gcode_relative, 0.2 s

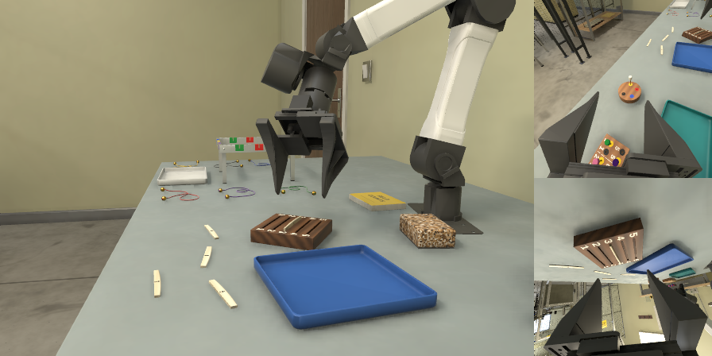R 319 -195 74, 25 62 -74, -92 40 3, 75. L 321 372 124, 63 -64 -45, -77 -58 -26, 75. Camera 342 460 217, 5 -98 -19, -100 -5 -1

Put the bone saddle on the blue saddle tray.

T1 G91 G1 X6.0 Y4.7 Z-11.1 A-0.2 B-0.1 C0.7 S33.5
